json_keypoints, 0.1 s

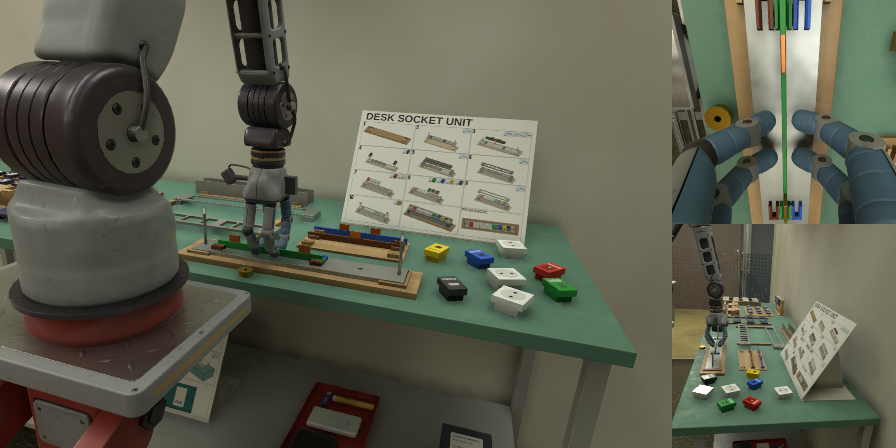R 624 -38 36, 0 0 -100, 100 2 0, 13, tips 18 -14 146, 18 15 146, -18 14 146, -18 -14 146. Base. Camera -65 -368 322, 91 27 -30, 30 -95 4
{"arm": {"points": [623.8, -37.7, 156.4, 607.8, -37.9, 36.4, 640.5, -37.3, 36.5], "thumb": [18.5, -14.1, 146.2], "index": [18.4, 14.6, 146.2], "middle": [-18.4, 14.2, 146.2], "ring": [-18.4, -13.9, 145.9]}, "base": [0.0, 0.0, 0.000]}

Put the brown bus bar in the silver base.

{"arm": {"points": [623.8, -37.7, 157.4, 607.5, -37.9, 37.4, 640.8, -37.3, 37.5], "thumb": [18.5, -14.9, 146.1], "index": [18.4, 14.9, 146.8], "middle": [-18.4, 14.4, 146.8], "ring": [-18.4, -14.1, 146.6]}}
